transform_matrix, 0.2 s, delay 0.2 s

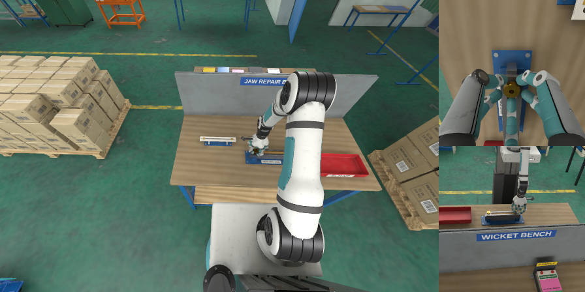R 561 -31 98, 0 0 -100, 59 -81 0, 35, tips 0 -26 146, 24 -8 146, 15 21 146, -15 20 147, -24 -8 146. Base. Camera 14 189 944, 56 1 -83, 3 -100 0
matrix: 0.806 0.592 -0.001 0.561 0.592 -0.806 0.001 -0.031 0.000 -0.002 -1.000 0.098; gripper: 0.035; thumb: 0.000 -0.026 0.146; index: 0.024 -0.008 0.146; middle: 0.015 0.021 0.146; ring: -0.015 0.020 0.147; little: -0.024 -0.008 0.146
base: 0.000 0.000 0.000

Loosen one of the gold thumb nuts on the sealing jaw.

matrix: 0.971 -0.241 -0.002 0.561 -0.241 -0.971 0.001 -0.032 -0.002 0.000 -1.000 0.097; thumb: 0.000 -0.025 0.147; index: 0.025 -0.008 0.147; middle: 0.015 0.020 0.147; ring: -0.015 0.021 0.147
